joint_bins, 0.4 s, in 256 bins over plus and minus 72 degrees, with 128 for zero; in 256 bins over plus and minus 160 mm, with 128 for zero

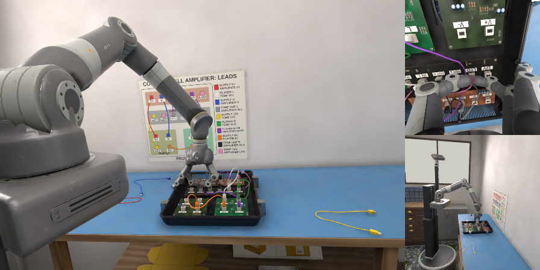R joints -29 59 -35 98 -112 -51 53, 616 45 51, -1 8 -100, -24 97 8, 4, tips 0 -15 158, 30 105 172, 0 12 160, -30 94 176. Torso joints 891. Base. Camera -128 -424 437, 85 50 -19, 49 -87 -8

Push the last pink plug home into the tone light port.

127 124 126 131 128 129 128 0 128 117 134 128 139 120 128 144 139 128 142 121 128 128 128 128
